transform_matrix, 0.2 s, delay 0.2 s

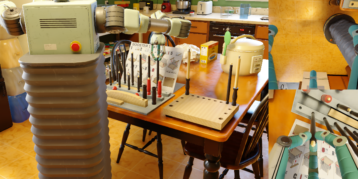R 488 -433 242, 0 0 -100, 65 76 0, 11, tips 0 -13 147, 11 6 147, -13 8 148. L 511 254 465, 0 0 -100, 0 -100 0, 142, tips 0 82 147, 71 -41 147, -71 -41 147. Base. Camera -1241 -329 712, 93 2 -36, 2 -100 -2
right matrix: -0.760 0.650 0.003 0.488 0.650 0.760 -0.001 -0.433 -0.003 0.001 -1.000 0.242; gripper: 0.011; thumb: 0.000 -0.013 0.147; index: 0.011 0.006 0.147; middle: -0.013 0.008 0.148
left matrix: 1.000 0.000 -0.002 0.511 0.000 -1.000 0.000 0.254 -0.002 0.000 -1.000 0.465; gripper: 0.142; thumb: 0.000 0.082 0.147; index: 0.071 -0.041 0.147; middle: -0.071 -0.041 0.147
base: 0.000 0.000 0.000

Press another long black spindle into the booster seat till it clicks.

right matrix: -0.760 0.650 0.002 0.473 0.650 0.760 -0.001 -0.445 -0.002 0.001 -1.000 0.289; gripper: 0.000; thumb: 0.000 0.003 0.137; index: -0.010 -0.005 0.133; middle: 0.006 -0.004 0.133
left matrix: 1.000 0.000 -0.001 0.511 0.000 -1.000 0.000 0.254 -0.001 0.000 -1.000 0.464
